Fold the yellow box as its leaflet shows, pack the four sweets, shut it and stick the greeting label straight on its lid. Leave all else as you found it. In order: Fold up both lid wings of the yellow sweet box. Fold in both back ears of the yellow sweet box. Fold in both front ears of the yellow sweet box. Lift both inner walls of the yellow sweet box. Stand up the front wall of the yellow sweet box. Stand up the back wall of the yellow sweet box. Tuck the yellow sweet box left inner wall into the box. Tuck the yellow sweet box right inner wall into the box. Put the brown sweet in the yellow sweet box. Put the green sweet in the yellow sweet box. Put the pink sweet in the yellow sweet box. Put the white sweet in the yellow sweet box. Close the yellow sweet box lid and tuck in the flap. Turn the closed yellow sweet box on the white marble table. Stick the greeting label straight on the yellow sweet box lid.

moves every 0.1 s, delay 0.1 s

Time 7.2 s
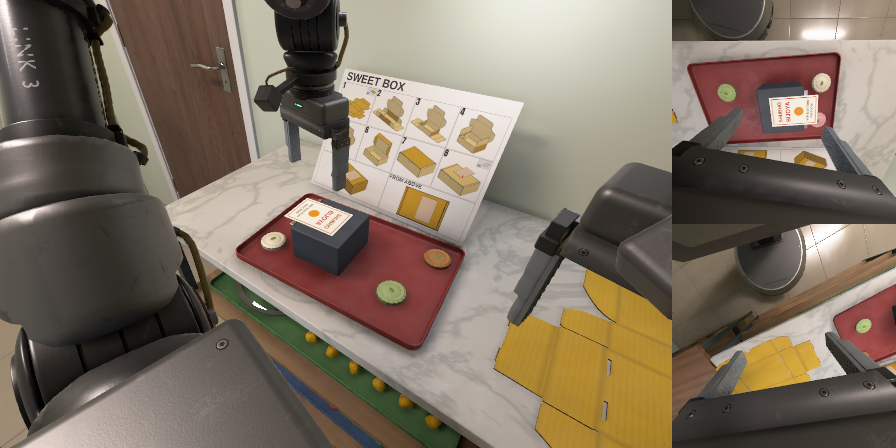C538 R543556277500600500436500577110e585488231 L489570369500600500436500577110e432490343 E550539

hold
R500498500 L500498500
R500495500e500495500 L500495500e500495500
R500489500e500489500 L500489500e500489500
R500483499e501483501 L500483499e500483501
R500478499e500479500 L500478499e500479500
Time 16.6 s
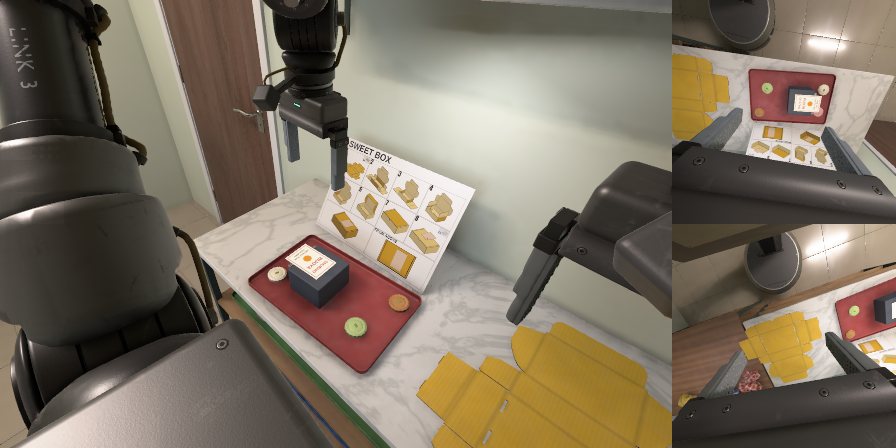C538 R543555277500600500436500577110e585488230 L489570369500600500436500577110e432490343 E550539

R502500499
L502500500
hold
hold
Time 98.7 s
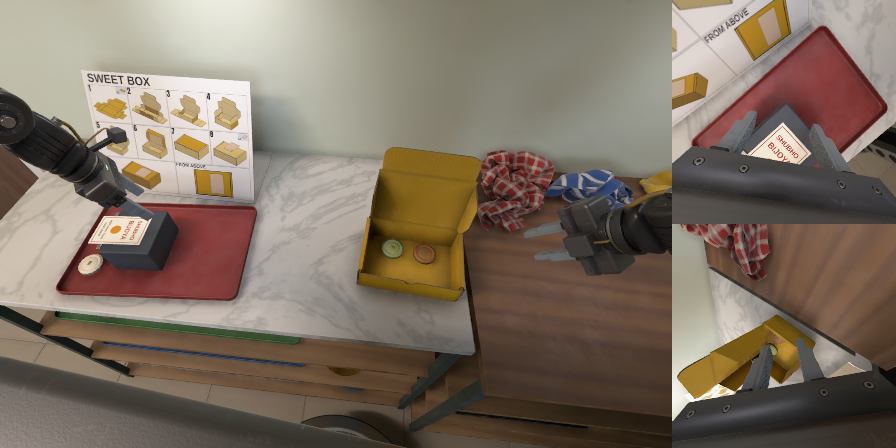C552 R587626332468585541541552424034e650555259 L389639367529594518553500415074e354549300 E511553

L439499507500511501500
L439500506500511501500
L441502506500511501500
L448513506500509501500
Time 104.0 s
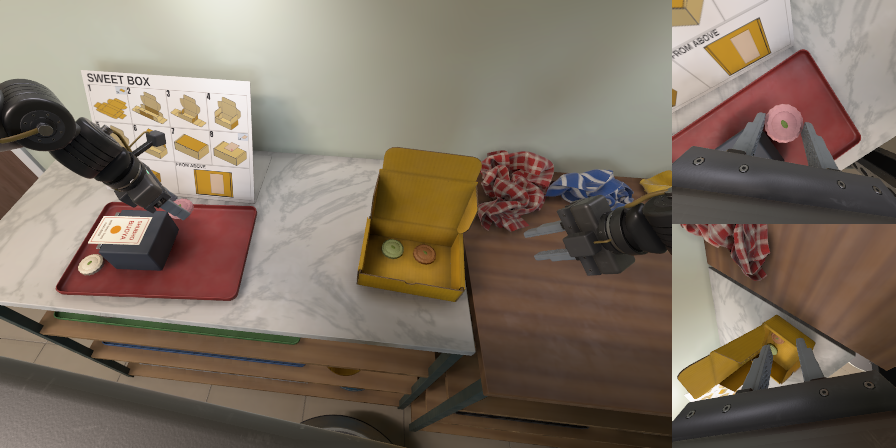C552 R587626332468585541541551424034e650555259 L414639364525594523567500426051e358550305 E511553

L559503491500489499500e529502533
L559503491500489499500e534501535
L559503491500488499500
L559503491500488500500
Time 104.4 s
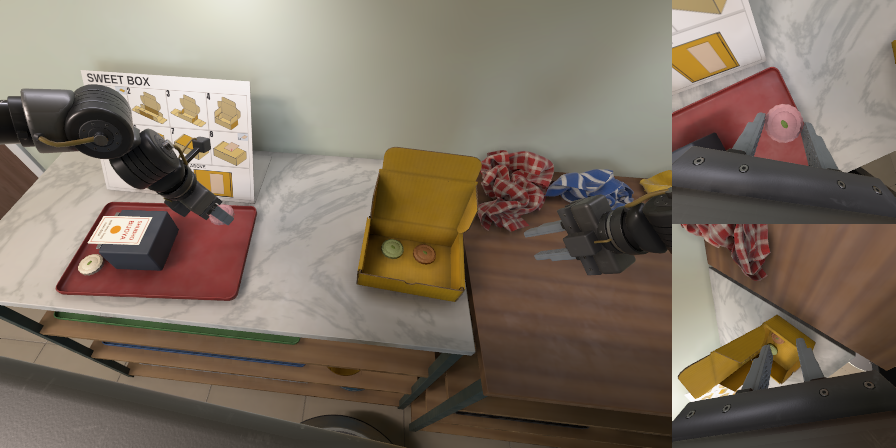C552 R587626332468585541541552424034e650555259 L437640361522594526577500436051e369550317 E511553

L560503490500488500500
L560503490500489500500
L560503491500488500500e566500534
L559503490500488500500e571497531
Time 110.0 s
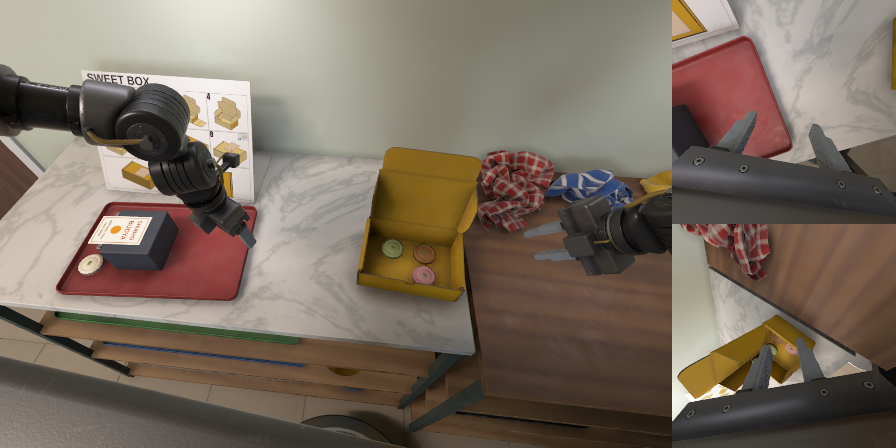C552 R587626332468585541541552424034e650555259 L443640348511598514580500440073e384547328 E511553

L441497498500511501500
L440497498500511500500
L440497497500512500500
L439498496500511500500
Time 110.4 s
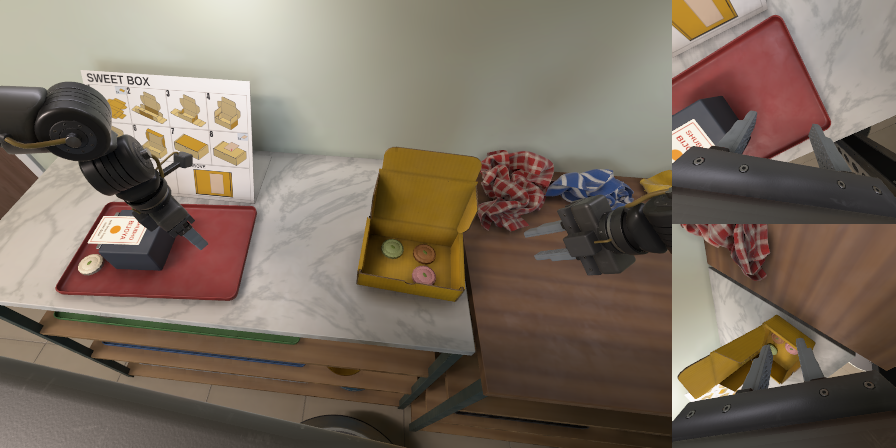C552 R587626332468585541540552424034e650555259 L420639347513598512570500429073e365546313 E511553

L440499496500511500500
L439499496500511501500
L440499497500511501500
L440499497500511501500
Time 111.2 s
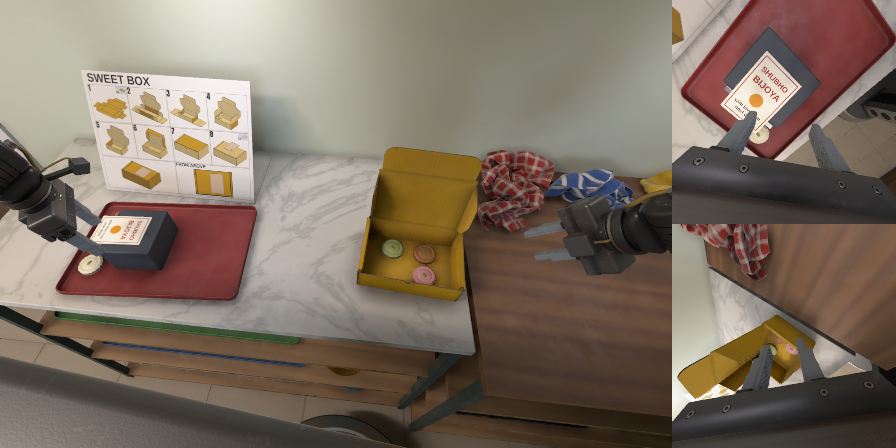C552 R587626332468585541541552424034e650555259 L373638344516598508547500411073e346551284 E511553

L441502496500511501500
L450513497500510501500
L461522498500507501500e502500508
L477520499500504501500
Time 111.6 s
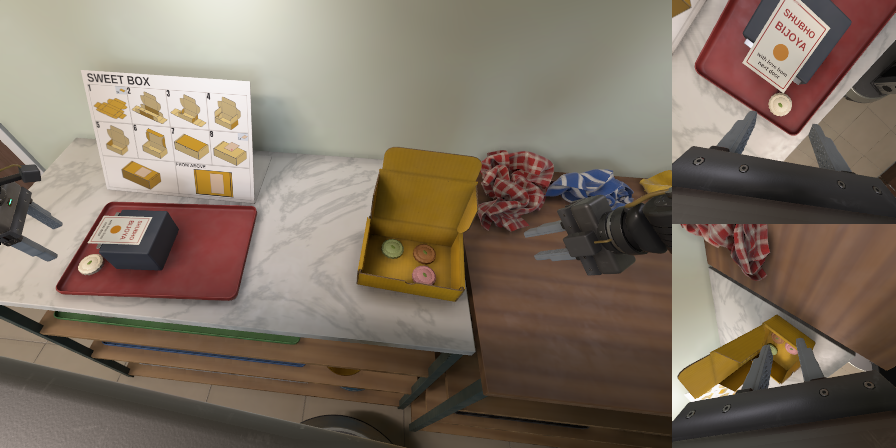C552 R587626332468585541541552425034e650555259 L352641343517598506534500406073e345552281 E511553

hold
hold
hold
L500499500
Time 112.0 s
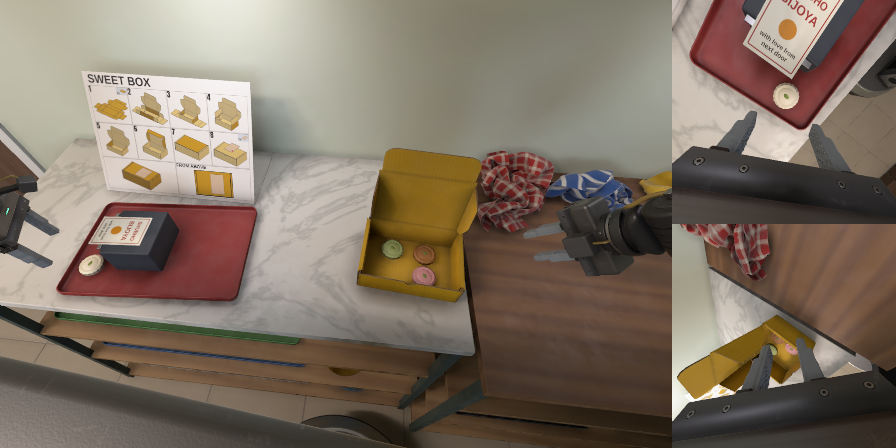C552 R587627332468585541541551424034e650555259 L348645343517598506532500405073e346553283 E511553

L502509501
L508524503
L513537504
L515540506
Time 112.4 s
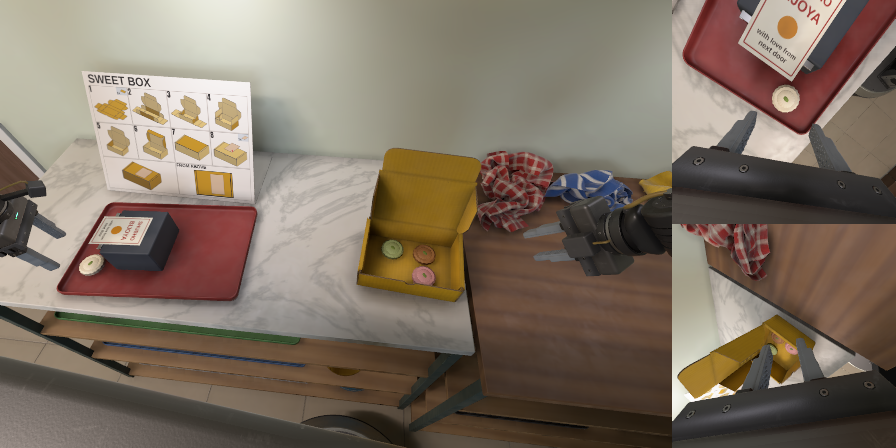C552 R587627332468585541541552424034e650555259 L350651343516598506532500405073e347553285 E511553

L513537505
L511531503
L507522502
hold
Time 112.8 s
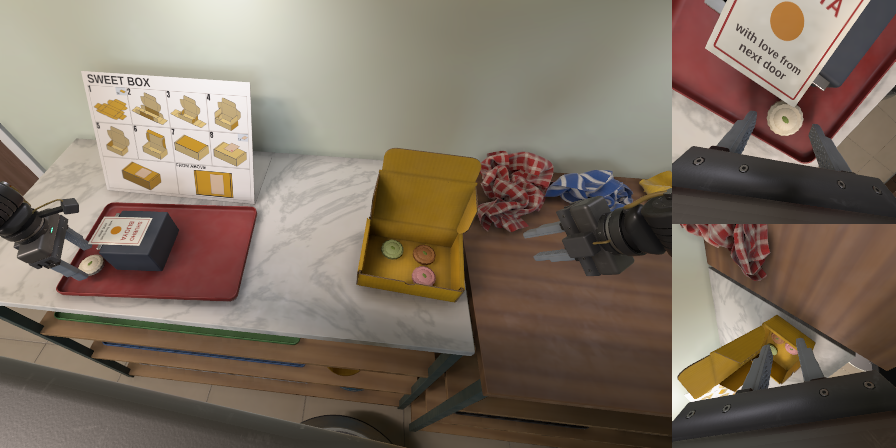C552 R587627332468585541541551424034e650555259 L355665345516599505532500405073e350557291 E511553

L501503500
hold
L501499500500500500472
L500499500
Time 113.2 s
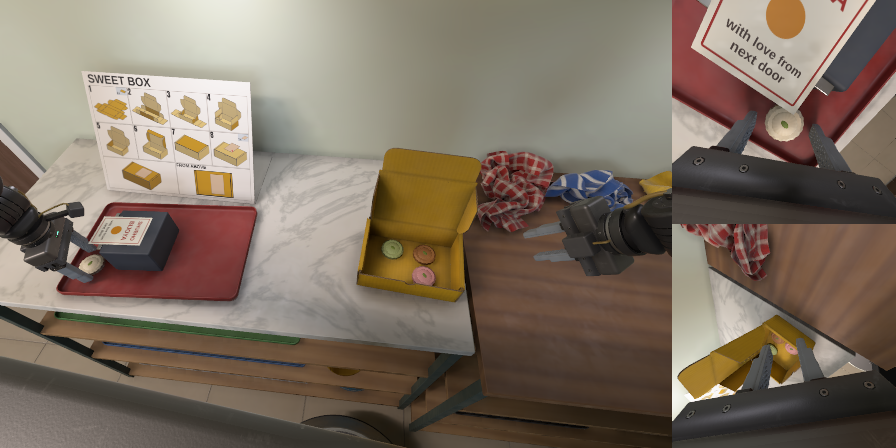C552 R587627332468585541541552424034e650555259 L355666345516598506532500405073e350559292 E511553

hold
hold
hold
L500503500
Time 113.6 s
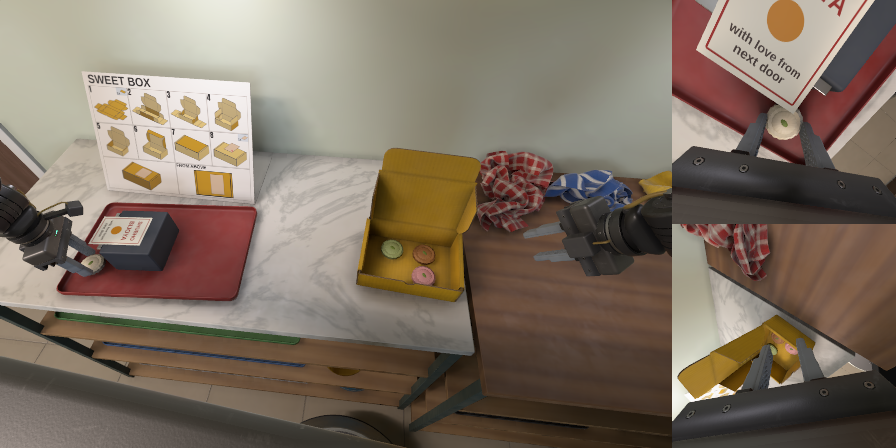C552 R587627332468585541540552425034e650555259 L355665345516598506532500405046e350558292 E511553

L496493499
L490475497
L489468496
L494478497
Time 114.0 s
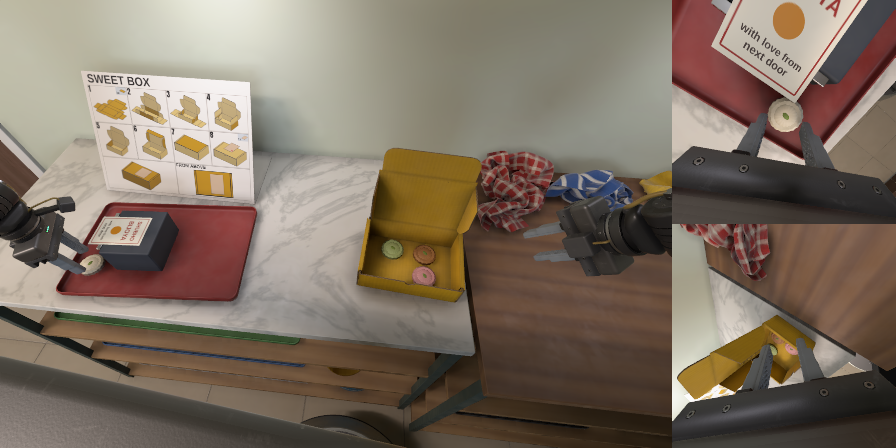C553 R587627332468585541541551424034e650555258 L353660344516598506532500405045e349557290 E511553

hold
hold
L500501501
hold
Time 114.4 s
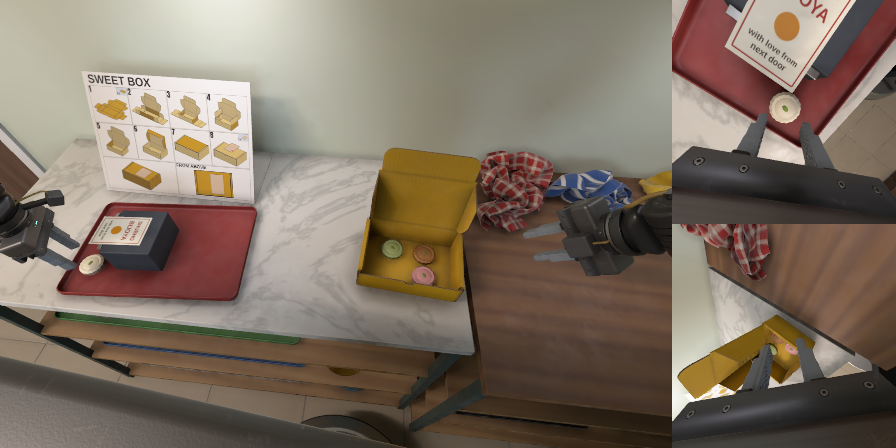C552 R587627332468585541541552424034e650555259 L352657344516598506532500405045e348555288 E511553

hold
hold
L500499499
hold
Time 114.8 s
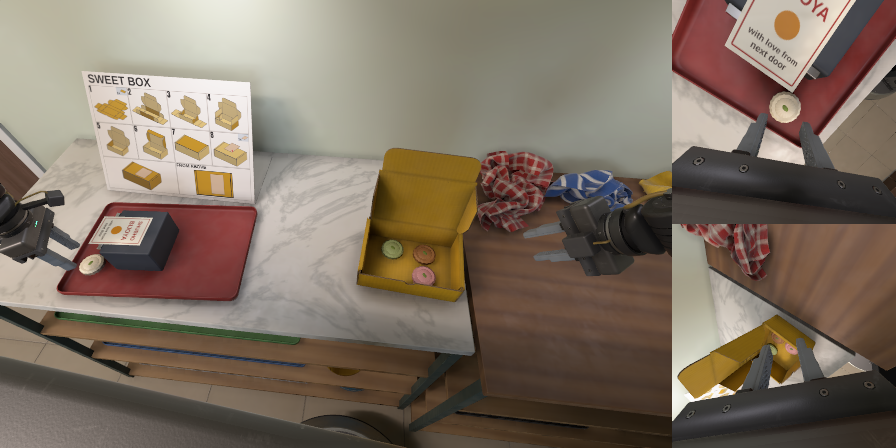C552 R587627332468585541541552424034e650555259 L352657344516598506532500405045e348555288 E511553

hold
hold
hold
L500500499500500500527
hold
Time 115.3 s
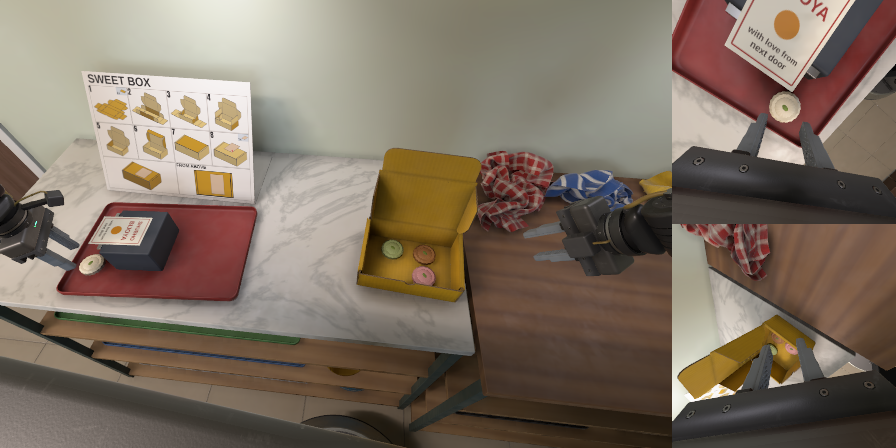C552 R587627332468585541541552424034e650555259 L352657344516598505532500405045e348555288 E511553

L500500500
hold
hold
hold
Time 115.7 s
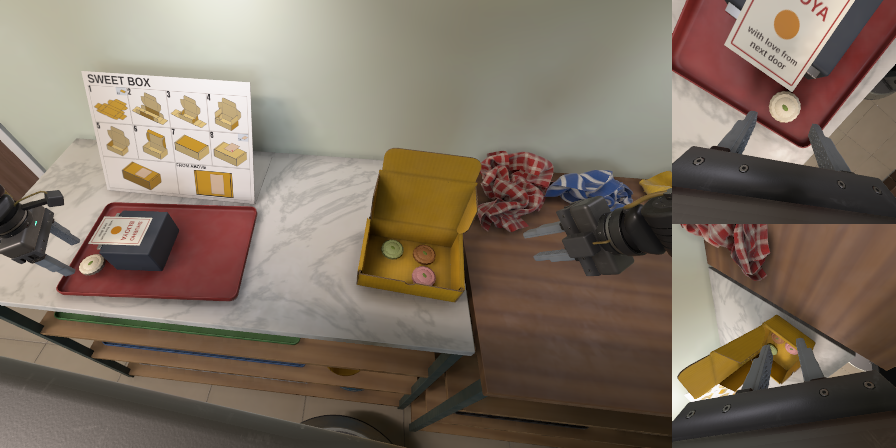C552 R587627332468585541541551424034e650555259 L352657344516598505532500405072e348555287 E511553

L502506500
L506518501
L509527502
L509527503
L506519502
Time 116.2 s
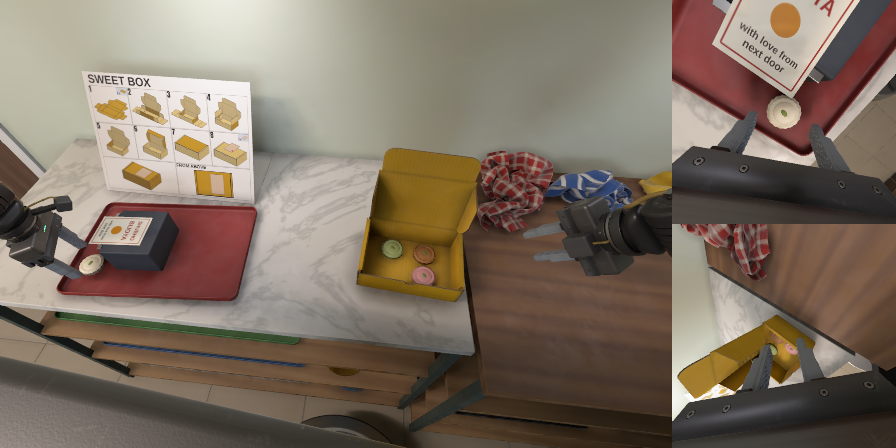C552 R587627332468585541541552424034e650555259 L354662344516598505532500405072e349557290 E511553

L503509501
hold
hold
L500500500500500500473
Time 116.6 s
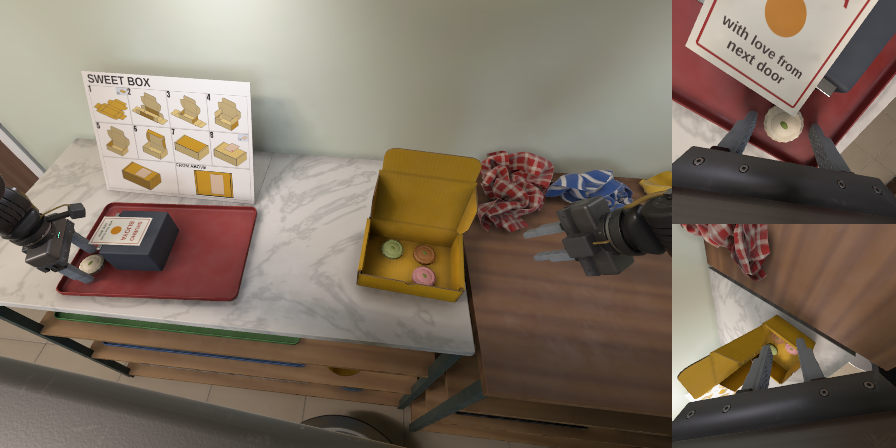C552 R587627332468585541541551424034e650555259 L355667345516598505532500405072e351559292 E511553

L500500500
hold
hold
hold
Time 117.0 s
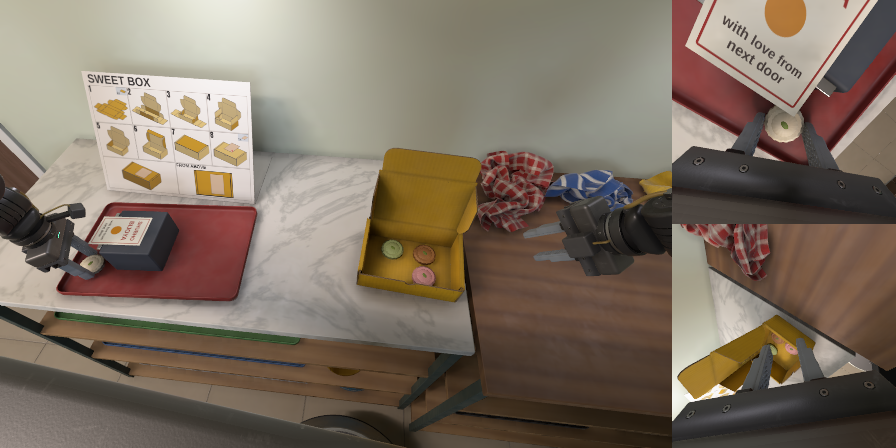C552 R587627332468585541541551424034e650555259 L355667345516598505532500405052e351559292 E511553

hold
L498494499500500500492
L495484498
L492476497
L491472497
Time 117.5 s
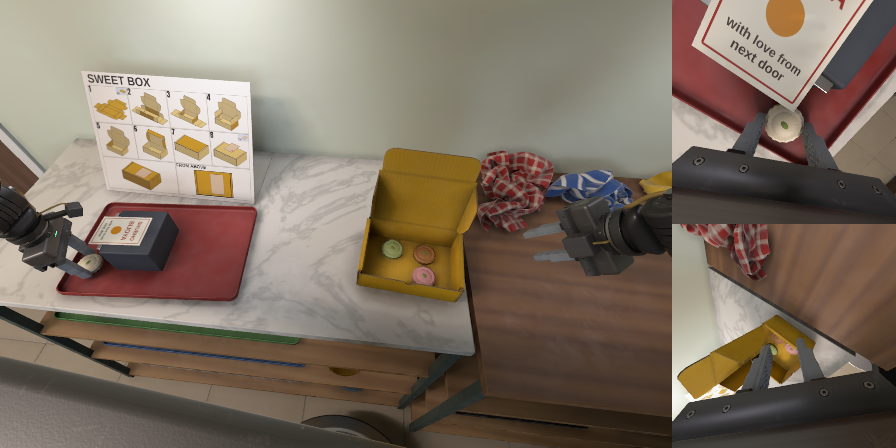C553 R587627332468585541541551424034e650555259 L354665344516599505532500405052e350558291 E511553

L493478497
L497488499
hold
L500500501
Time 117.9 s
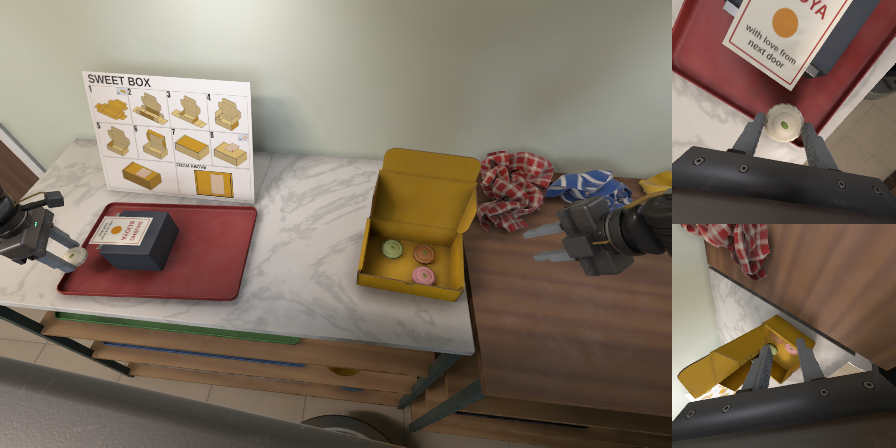C552 R587627332468585541541552425034e650555259 L352657344517598505532500405052e348556287 E511553

hold
L499496499
L495477498
L493457497
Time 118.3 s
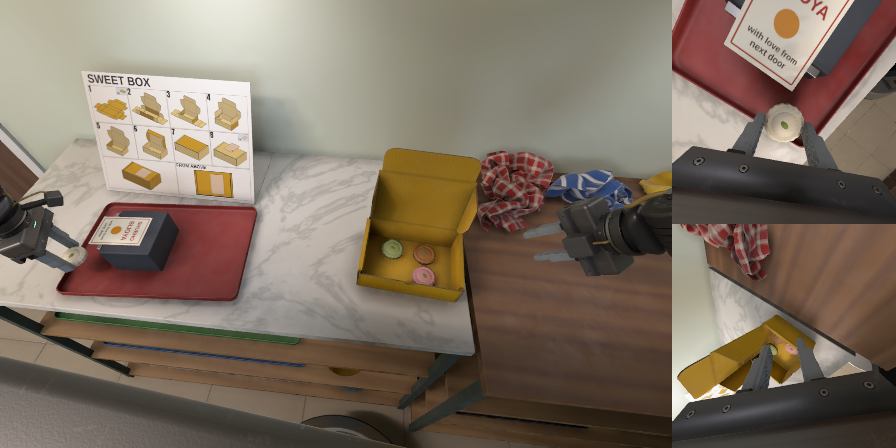C552 R587627332468585541541551424034e650555259 L352656344516598505532500405052e348556287 E511553

L505450498500498500500
L523457499500495500500
L543475502500492500500
L556490504500490500500
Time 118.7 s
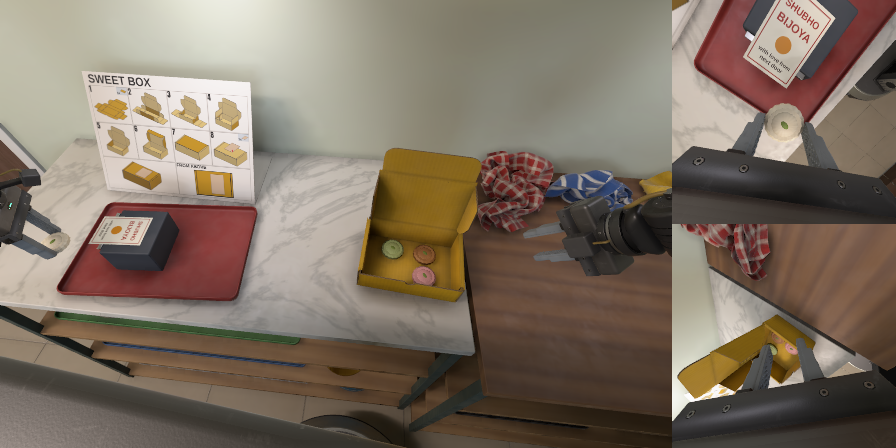C552 R587627332468585541541552425034e650555259 L354640343516598506535500406052e345552281 E511553

L562500505499490500500
L563502505500489499500
Re501500500 L562502504500489499500e510494522
L562502503500489499500e514493527
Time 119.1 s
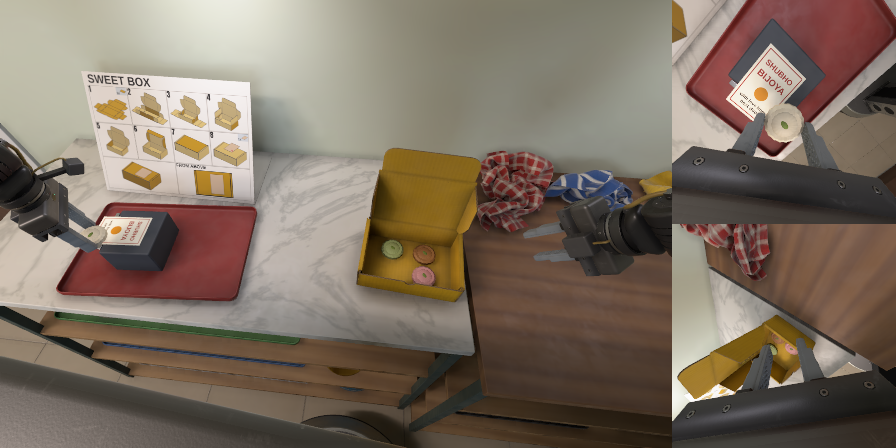C552 R587627332468585541541551424034e650555259 L376638345515599508548500412052e346552284 E511553

L562501504500489500500e516493533
L563502504500489500500e519496536
L563502504500489499500e524495539
L563502503500489499500
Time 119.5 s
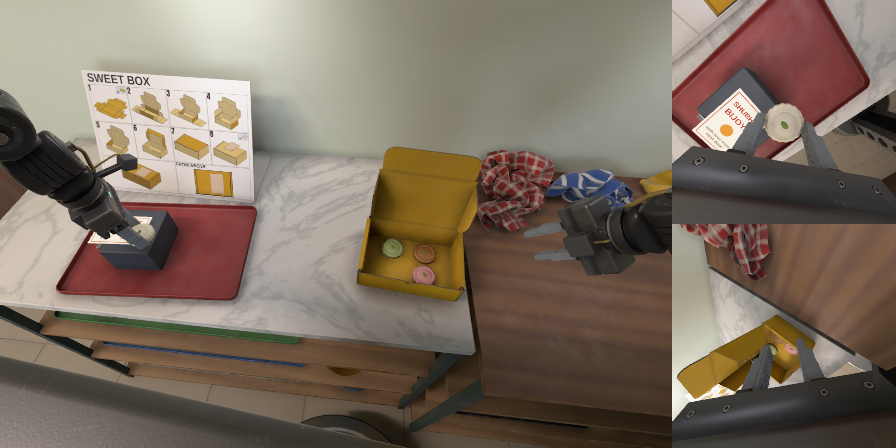C552 R587626332468585541541552424034e650555259 L400638346513599510560501420052e353549297 E511553

L562502502500488500500
L563502502500488500500
L563503503500488499500
L563503503500488499500
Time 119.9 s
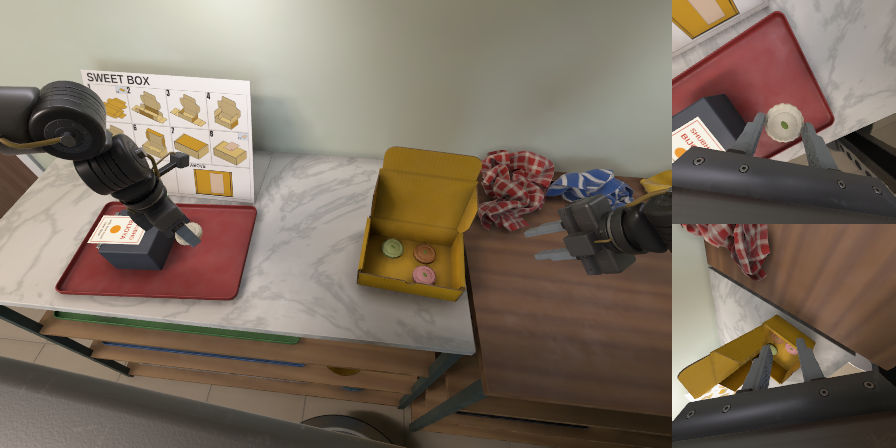C552 R587626332468585541541551424034e650555259 L424639347511599513572501430052e366547314 E511553

L562503502500488500500e555500542
L562503502500488500500e559498539
L562503502500488500500e563499535
L562504502500487500500e565503530
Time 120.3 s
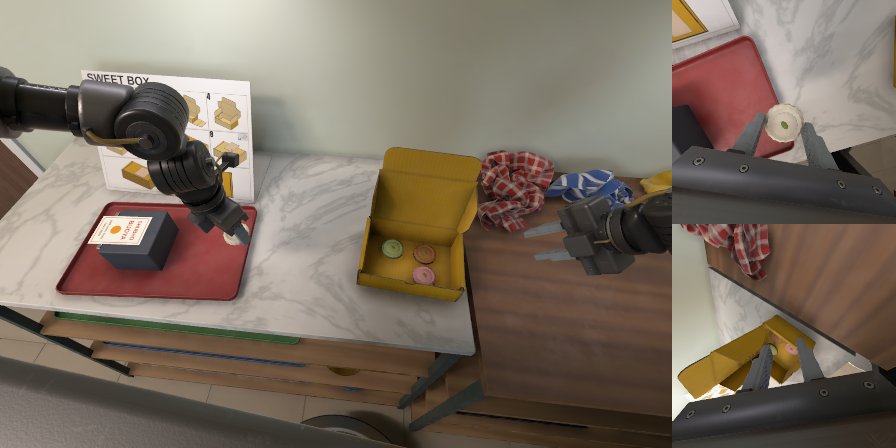C552 R587626332468585541541551424034e650555259 L448641348510599514582500443052e386548330 E511553

L563503502500487500500e565502525
L563503502501488500500e566503520
Re500496500 L562502502501488500500e568504515
L561503501500488500500e567505510
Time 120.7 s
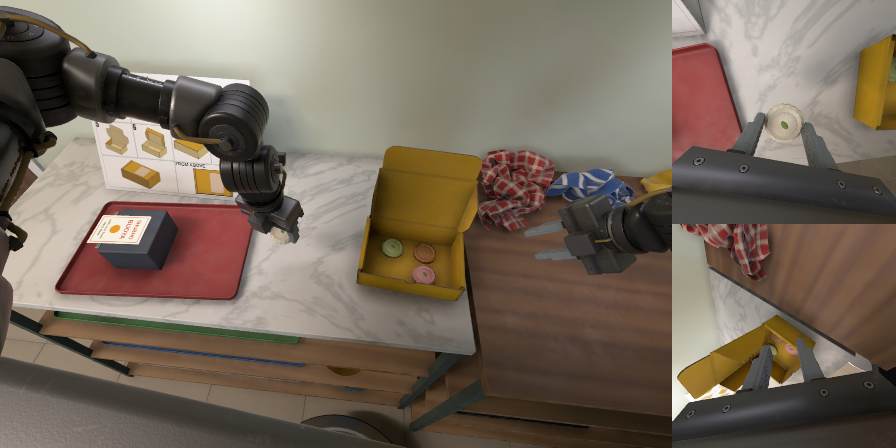C552 R587625332468585541541551424034e650554259 L472641349507599515590500457052e412548340 E511553

L562503502500488499500e566505506
L561504501500488500500
L561504498501490500500
L561505492501492500500
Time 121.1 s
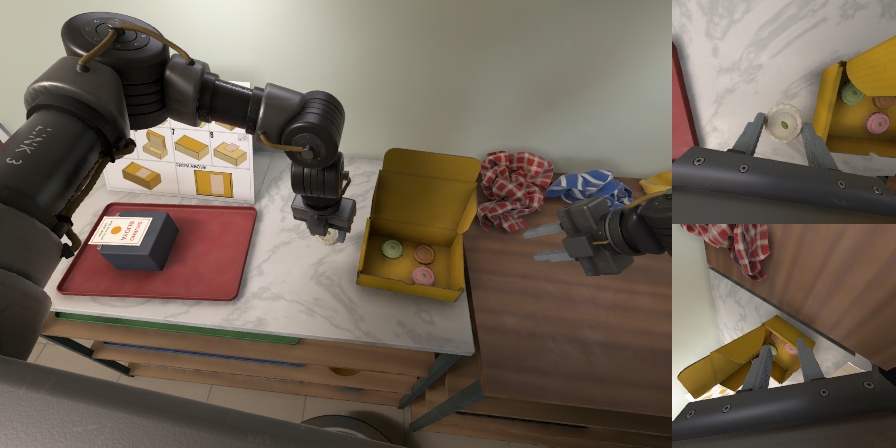C552 R587627332468585541541552424034e650554259 L496644350504599516596500473052e438552343 E511553

L559506485501495499500
L555510480
L544521481
L532533485
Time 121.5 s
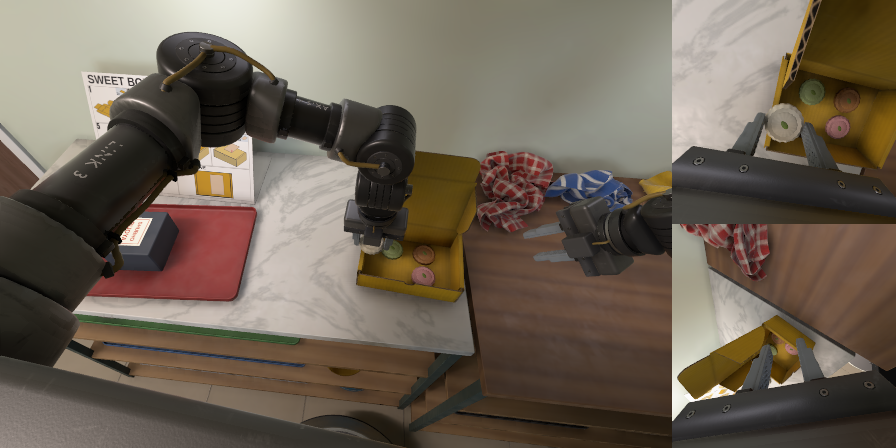C552 R587627332468585541541551424034e650554259 L519647345503599517598500480052e461556339 E511553

L516539492
L506538497
L500532500
L499526500500500500514
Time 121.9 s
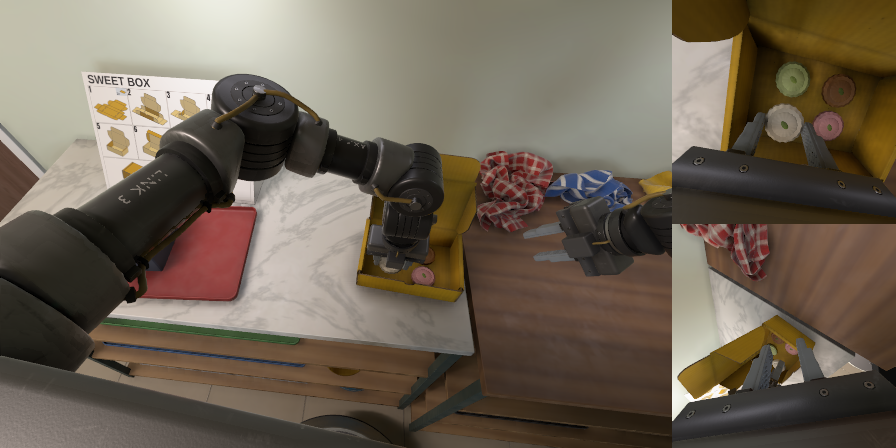C552 R587627332468585541540552424034e650554259 L527660341503598517598500480052e471566334 E511553

L499515500
hold
hold
hold
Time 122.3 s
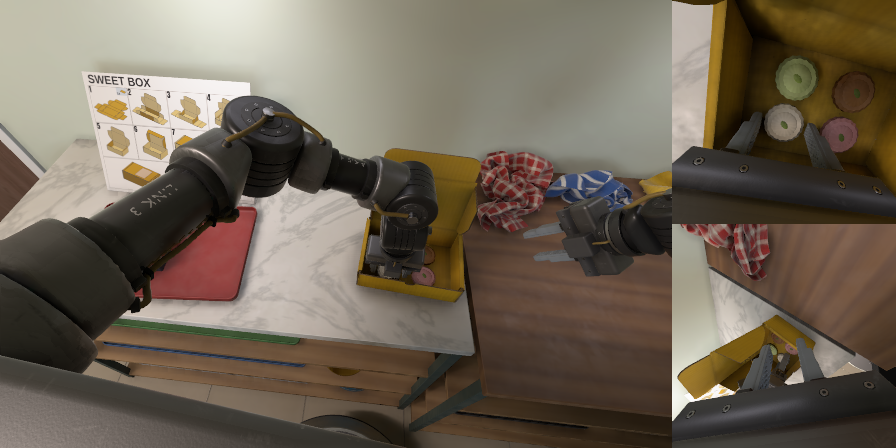C552 R587627332468585541541552424034e650554259 L527667341503598517598500480066e472571333 E511553

hold
hold
L500500500
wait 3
L500478500e498481505
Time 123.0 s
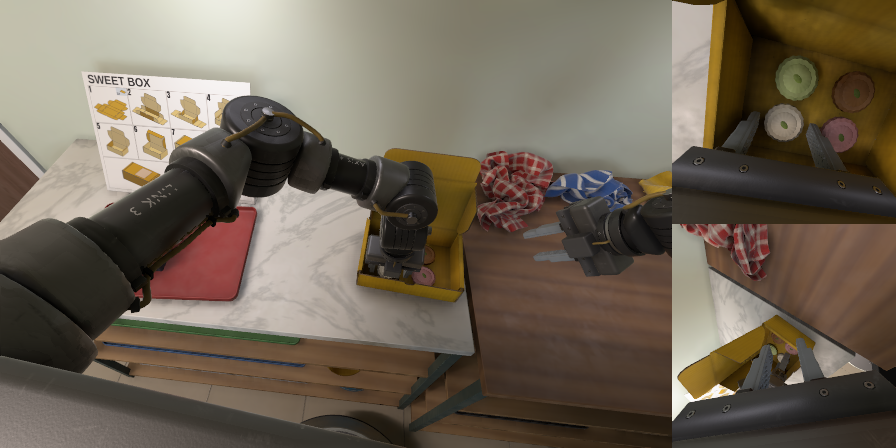C552 R587627332468585541541552424034e650554259 L527667341503598517598500480066e472571333 E511553

R497498500501502501530 L498457500
R486488502504510507500 L492445503503500498500
R474476504507518514500 L482451506505499496519e474461513
R464469505509524519500 L467465511509499493500e458468516
